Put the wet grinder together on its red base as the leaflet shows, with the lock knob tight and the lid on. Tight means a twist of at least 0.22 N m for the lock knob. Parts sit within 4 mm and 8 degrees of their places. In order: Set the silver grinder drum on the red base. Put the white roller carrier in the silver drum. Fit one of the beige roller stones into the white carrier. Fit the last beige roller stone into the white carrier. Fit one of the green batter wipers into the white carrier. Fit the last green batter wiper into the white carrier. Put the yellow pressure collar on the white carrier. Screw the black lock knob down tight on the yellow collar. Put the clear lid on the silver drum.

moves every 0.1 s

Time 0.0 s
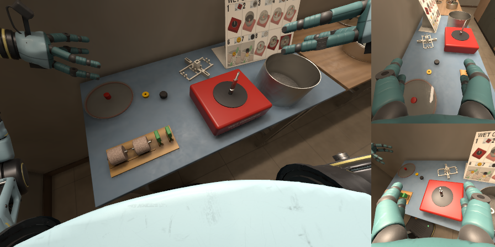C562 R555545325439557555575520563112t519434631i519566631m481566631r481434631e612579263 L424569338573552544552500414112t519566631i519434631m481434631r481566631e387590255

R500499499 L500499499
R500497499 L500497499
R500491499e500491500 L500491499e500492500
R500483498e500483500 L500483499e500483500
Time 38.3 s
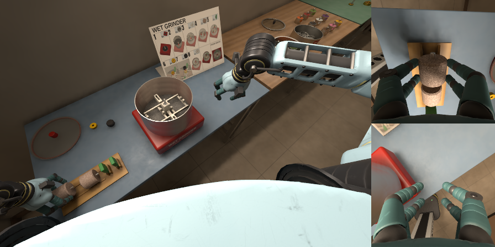C562 R533609340494595529600505504034t518475631i519525631m481525631r481475631e605552291 L382644253496600506440493579049t519532630i519466631m481467631r481532631e377540191

L507452529499500500500e500504499
L512448539
L519448546
L527448549499500499500
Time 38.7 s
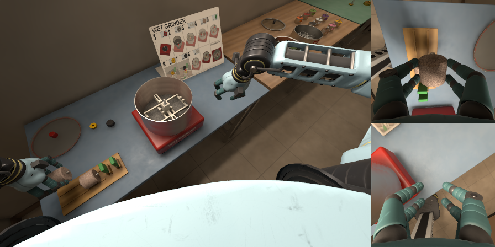C562 R533609340494595529600505504034t518475631i519525631m481525631r481475631e605552291 L386627266496600505439494579049t519532630i519466631m481467631r481532631e375542193

L534449548
L541449544
L546449538500500499500
L550449531
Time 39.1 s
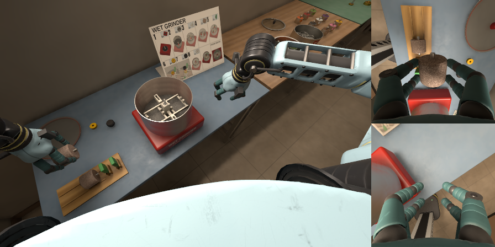C562 R533609340494595529600505504034t518475631i519525631m481525631r481475631e605552290 L399610281497600504439495579049t519532630i519466631m481467631r481532631e369549207

L552449524499500499500
L553449520
L553450518
L553456520501500499500e506503571
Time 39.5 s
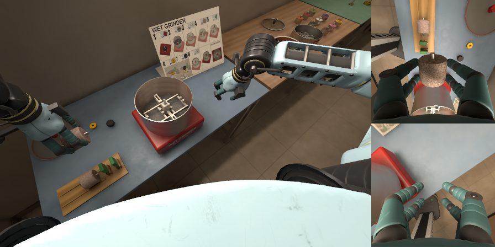C562 R533609340494595529600505504034t518475631i519525631m481525631r481475631e605552290 L415594288497600503439496579049t519532630i519466631m481467631r481532631e367553227

L553465526503500499500e512500571
L553476533504500498500
L554486539505500498500
L554494544504500498500
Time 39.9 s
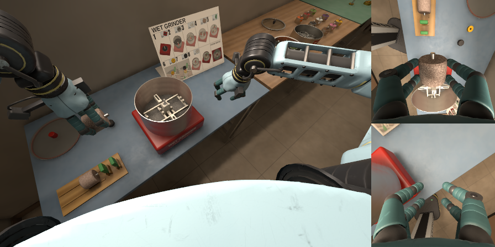C562 R533609340494595529600505504034t518475631i519525631m481525631r481475631e605552290 L432587299498600507439494579049t519532630i519466631m481467631r481532631e372554250

L555500547502500498500e537497564
L555506548499500498500e541493559
L554513549497500499500e546494555
L551521546495500499500e549499549
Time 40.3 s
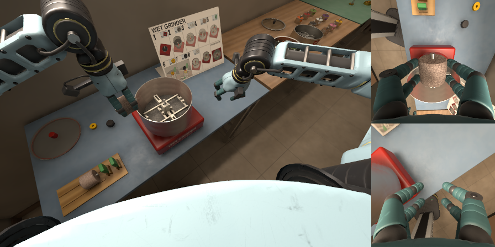C562 R533610340494595529600505504034t518475631i519525631m481525631r481475631e605552290 L449590315500600504439496579049t519532630i519466631m481467631r481532631e385553270

L546530542495500499500
L536540533
L525550523499500500500
L513556513
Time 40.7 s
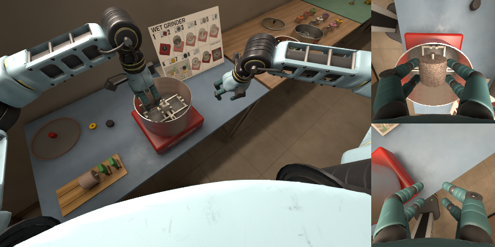C562 R533609339494595529600505504034t518475631i519525631m481525631r481475631e604552289 L461602325500600499439500579049t519532630i519466631m481467631r481532631e398555281

L505557505
L500549501
L498536499
L498522499500500499500
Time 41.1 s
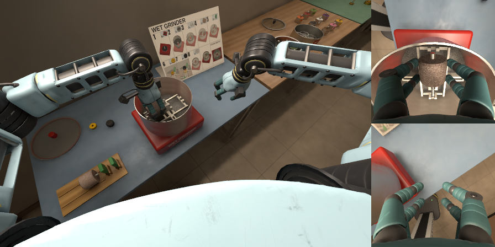C562 R533609339494595529600505504034t518475631i519525631m481525631r481475631e605552290 L462617326500600500439500579049t519532630i519466631m481467631r481532631e400562282

L499513498
L499507498
L499504498
hold
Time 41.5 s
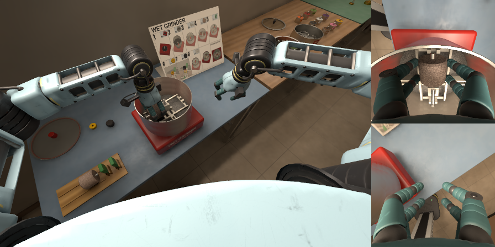C562 R533609340494595529600505504034t518475631i519525631m481525631r481475631e605552290 L462620326500600499439501579049t519532630i519466631m481467631r481532631e400564281

L499500499
hold
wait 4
L498499498
hold
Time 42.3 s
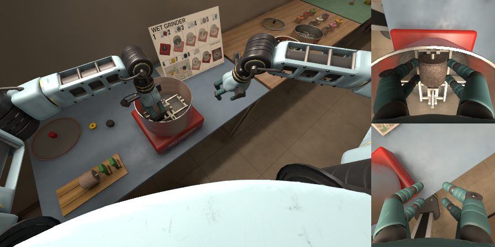C562 R533609340494595529600505504034t518475631i519525631m481525631r481475631e605552290 L462621326500600500439501579049t519532630i519466631m481467631r481532631e400564281

hold
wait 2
L499498499501500500500
L499499498503501501500
L499501498504501502500
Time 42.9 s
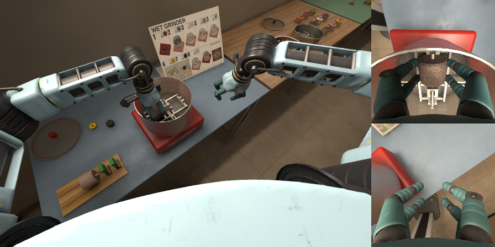C562 R533609340494595529600505504034t518475631i519525631m481525631r481475631e605552290 L461621326500600501439500579049t519532630i519466631m481467631r481532631e399564281

L499503498
L499505498
L500506498
L500506499
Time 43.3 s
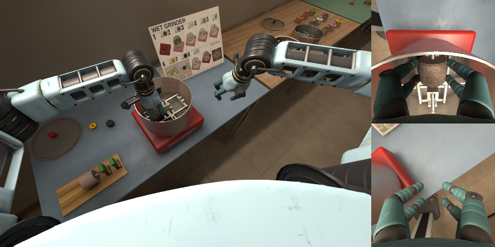C562 R533609340494595529600505504034t518475631i519525631m481525631r481475631e605552290 L461622326498600503440497580049t519532630i519466631m481467631r481532631e399565281

L500506499
L499506499
L499506498
L499504498
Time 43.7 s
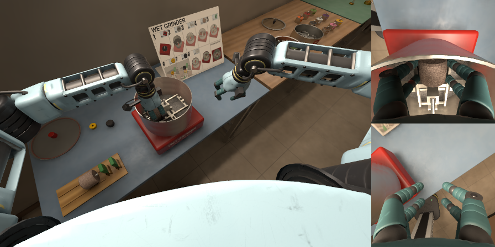C562 R533609340494595529600505504034t518475631i519525631m481525631r481475631e605552290 L461625326498600503440497580049t519532630i519466631m481467631r481532631e399566281

hold
hold
Lt500485497i500526493m500526493r500475493
L500500499t500493499i500513498m500513498r500488498
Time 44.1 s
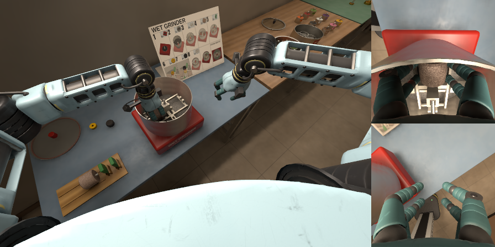C562 R533609340494595529600505504034t518475631i519525631m481525631r481475631e605552290 L461626326498600503440497580049t519532630i519466631m481467631r481532631e399566281

L500498499t500501500i500499500m500499500r500501500
L500493499t500502500i500498500m500497500r500502500
L499486499t500504500i500496500m500495500r500504500
L499478499t500512500i500488500m500488500r500512500
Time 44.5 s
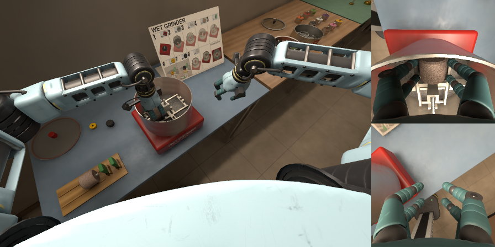C562 R533609340494595529600505504034t518475631i519525631m481525631r481475631e605552290 L461624326498600503440497580054t519534631i519464631m481464631r481534631e399566281

L499473499t500513500i500488500m500488500r500513500
L500472498m500491500
L500476498
L500484498
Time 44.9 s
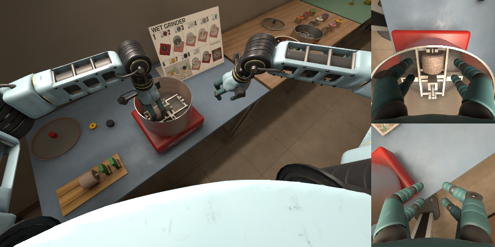C562 R533609340494595529600505504034t518475631i519525631m481525631r481475631e605552290 L461615326498600503440496580078t519547631i519453631m481453631r481547631e399562281

L499492499
hold
hold
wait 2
R500497498 L500497499
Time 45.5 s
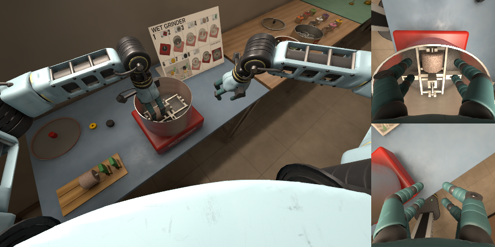C562 R533609340494595529600505504034t518475631i519525631m481525631r481475631e605552290 L461614326498600503440497580078t519547631i519453631m481453631r481547631e399561281

R500490499e499491501 L500490499e500491500
R499481499e499482501 L500481499e500482500
R499473499e499475501 L499473498e500474500
R499470498e499472501 L499470498e500471500
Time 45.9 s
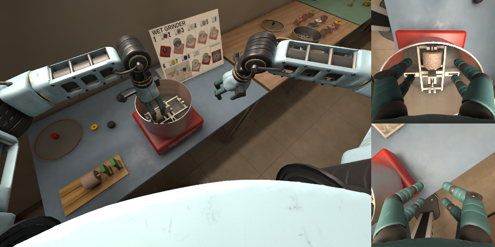C562 R533609340494595529600505504034t518475631i519525631m481525631r481475631e605552290 L461613326498600503440497580078t519547631i519453631m481453631r481547631e399561281

R499472498e499472501 L499472498e500472500
R500479498e499477501 L499479499e500477500
R500488499
hold
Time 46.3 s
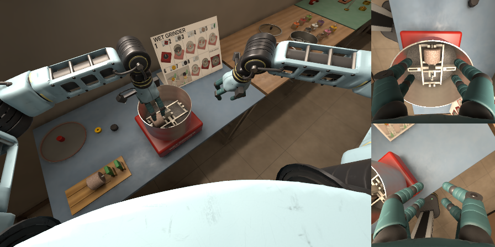C562 R533609340494595529600505504034t518475631i519525631m481525631r481475631e605552290 L461614326498600503440497580078t519547631i519453631m481453631r481547631e399561282

hold
hold
L496497494
L491496489501500500500
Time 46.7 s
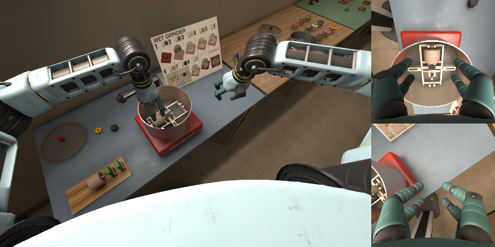C562 R533609340494595529600505504034t518475631i519525631m481525631r481475631e605552290 L461614326498600503440497580078t519547631i519453631m481453631r481547631e398561281

L481494480502500499500
L471492471504500499500
L461491461505500499500
L454491454505500500500
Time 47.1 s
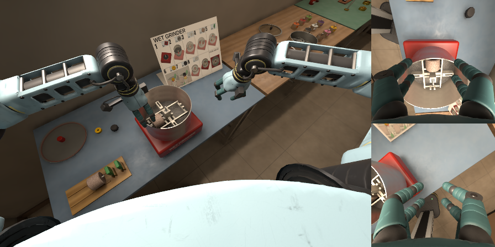C562 R533609340494595529600505504034t518475631i519525631m481525631r481475631e605552289 L453612319499600507440494580078t519547631i519453631m481453631r481547631e389560274

L450493450
L449497449500500501500
L450504450497500502500
L451511453495500502500
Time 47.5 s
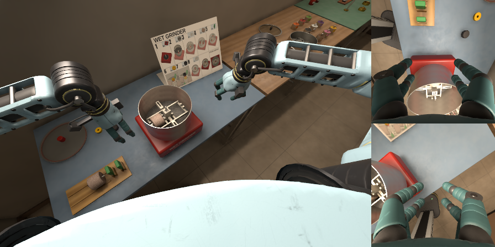C562 R533609340494595529600505504034t518475631i519525631m481525631r481475631e605552290 L436611301499600509440492579078t519547631i519453631m481453631r481547631e375559256

L453521458495500502500
L454531463496500502500
L455539467
L455543470
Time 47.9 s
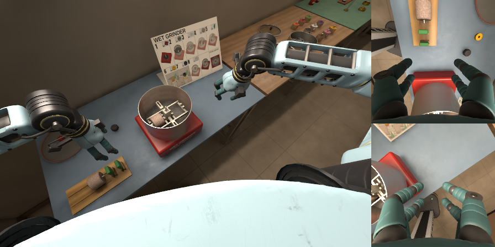C562 R533609340494595529600505504034t518475631i519525631m481525631r481475631e605552290 L421621290497600505440494580078t519547631i519453631m481453631r481547631e368559236

L455544469500500502500
L457544467
L460543461
L464541458
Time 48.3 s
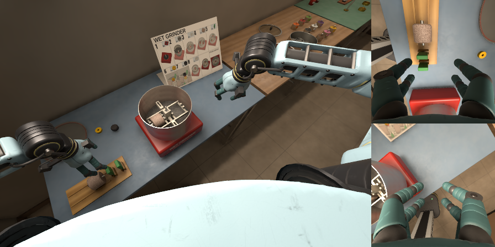C562 R533609340494595529600505504034t518475631i519525631m481525631r481475631e605552290 L409634281497600506440494580078t519547631i519453631m481453631r481547631e367556219

L470537457501500501500
L477533460
L485525468
L492517478
